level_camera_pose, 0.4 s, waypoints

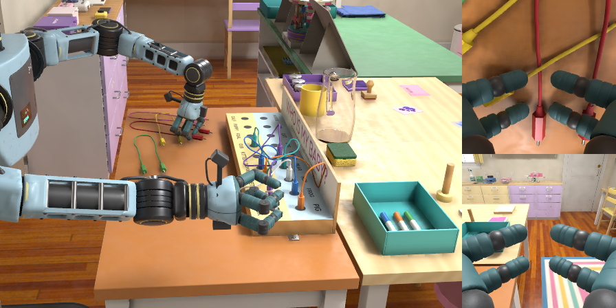R 102 471 838, 100 0 9, 9 -1 -100, 19, tips 19 -18 109, 19 18 109, -19 18 109, -19 -18 109. L -125 699 1614, -19 98 7, 37 0 93, 19, tips 19 18 109, 19 -17 109, -19 -17 108, -19 17 108. Base. Camera 696, 1 42 91, 100 -2 0
R526618459600500509509499400019t500500500i500500500m500500500r500500500 L469675653481598507537500593019t500500500i500500500m500500500r500500500 B500500500

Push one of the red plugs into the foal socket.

Rt500500499r500499500 L469676653482598507537500593010t500495500i500505500m500504501r500496501
